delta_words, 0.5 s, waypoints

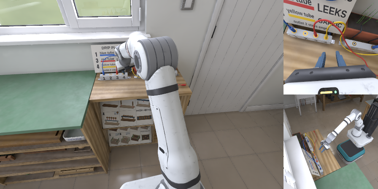R -101 456 749, -3 85 53, 93 -18 33, 33. Camera 566, 0 66 75, 100 0 0

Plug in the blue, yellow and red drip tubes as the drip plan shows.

R right 129 up 2 near 19 tipnear 19 ccw 20 tipright 22
